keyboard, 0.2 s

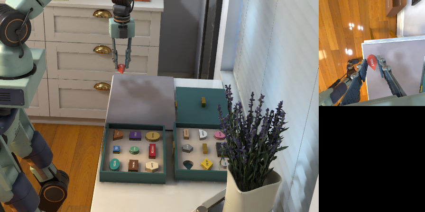R -104 931 1913, 1 100 1, 98 -1 19, 31. Base. Camera 1015, 3 51 86, 100 -5 0

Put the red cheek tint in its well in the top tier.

> d16 r8 s37 x5
